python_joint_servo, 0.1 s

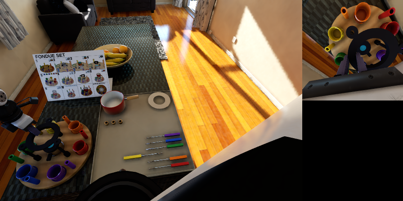R joints -71 87 89 86 93 90 36, 751 266 887, 1 0 -100, -78 -62 -1, 23. Torso joints 650. Base. Camera 238 -38 1438, 57 -33 -76, -50 -87 0
arm.servo_j([-1.235, 1.516, 1.561, 1.504, 1.626, 1.566, 0.627])
arm.gripper.move(0.023)
torso.move(0.650)
base.move(0.000, 0.000, 0.000)

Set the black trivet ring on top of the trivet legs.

arm.servo_j([-1.229, 1.504, 1.573, 1.459, 1.637, 1.550, 0.675])
arm.gripper.move(0.010)
